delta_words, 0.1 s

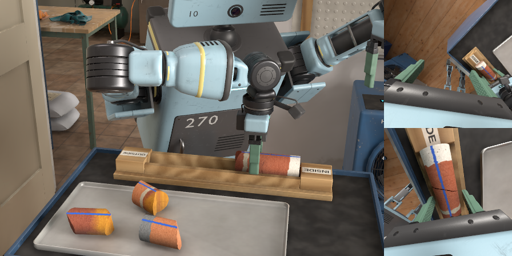R 143 559 1091, 0 100 -1, -20 -1 -98, 66. L 425 367 1098, 0 100 1, -95 0 -32, 110. Base. Camera 614, 0 40 92, 100 0 0

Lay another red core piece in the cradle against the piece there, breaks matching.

R right 0 tipaway 0 open 4 L right 0
